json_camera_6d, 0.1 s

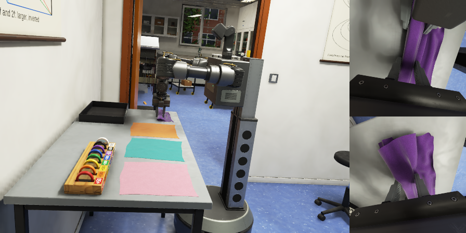R -99 -31 1899, -7 100 2, 100 7 7, 34. L -95 -9 1815, -9 88 46, 100 7 6, 31. Base. Camera 464, 9 -97 -25
{"right": {"position": [-0.099, -0.031, 1.899], "rotation": [-0.065, -0.028, 0.997, 0.995, 0.071, 0.067], "gripper": 0.034}, "left": {"position": [-0.095, -0.009, 1.815], "rotation": [-0.023, -0.461, 0.887, 0.995, 0.072, 0.063], "gripper": 0.031}, "base": [0.000, 0.000, 0.000]}

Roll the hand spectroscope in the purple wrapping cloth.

{"right": {"position": [-0.099, -0.031, 1.899], "rotation": [-0.065, -0.028, 0.997, 0.995, 0.072, 0.067], "gripper": 0.036}, "left": {"position": [-0.095, -0.009, 1.815], "rotation": [-0.023, -0.461, 0.887, 0.995, 0.072, 0.063], "gripper": 0.035}, "base": [0.000, 0.000, 0.000]}
